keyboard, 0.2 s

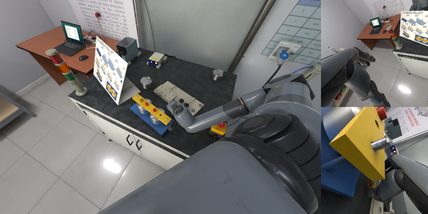R 92 646 432, 30 89 33, -57 -11 81, 5, tips 16 31 123, 25 60 124, 6 45 64, -14 42 57. L -525 122 74, 0 100 0, 48 0 -88, 96, tips 17 13 122, 29 -106 123, 6 -107 125, -18 -107 121. Base. Head -28 54. Camera 674, 0 81 58, 100 0 0

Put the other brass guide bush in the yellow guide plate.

R> d1 r11 j1 x5
